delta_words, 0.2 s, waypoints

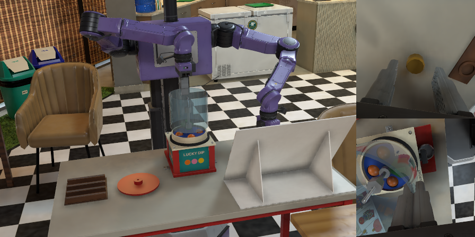R -1 480 1536, -1 100 1, -18 -1 98, 4. L 327 724 1517, 0 100 0, 41 0 -91, 51. Base. Camera 770, -2 36 93, 100 5 0

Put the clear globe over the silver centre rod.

R up 1 tipaway 0 close 4 L away 1 ccw 34 B500500500
